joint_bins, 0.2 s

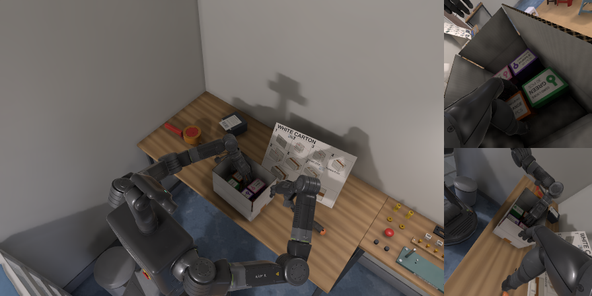R joints 70 36 -45 82 90 -99 -50, 502 -199 1043, 0 -14 -99, 1 99 -14, 96, tips 15 -12 123, 21 106 124, 4 107 125, -13 107 122, -28 105 102. L joints 58 18 -47 63 72 -85 -60, 545 98 874, 0 14 -99, 0 99 14, 67, tips 15 -7 125, 21 -88 126, 4 -90 125, -12 -90 121, -27 -92 108. Torso joints 329. Base. Camera -127 -521 2273, 42 46 -78, 71 -70 -3

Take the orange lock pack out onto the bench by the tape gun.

128 128 128 128 128 128 128 255 128 128 128 128 128 128 128 128 128 128 128 128 128 128 128 128 128 128 128 128 128 128 175 128 125 128 128 130 128 128 130 128 128 130 128 128 133 129 128 128 128 128
